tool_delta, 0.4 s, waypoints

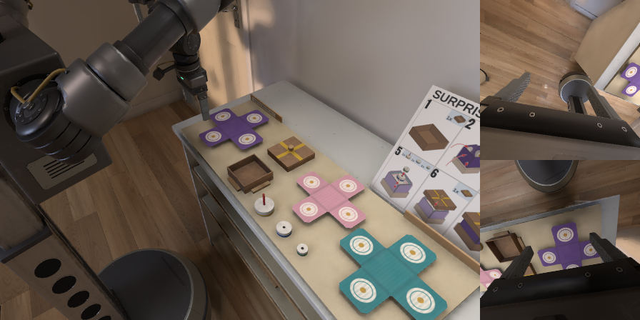R -182 526 827, 0 100 0, -52 0 85, 110. L -387 396 1243, 0 100 0, 67 0 -75, 110. Camera 693, -7 67 74, 100 10 0

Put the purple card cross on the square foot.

R453502513500500500494 L500500500
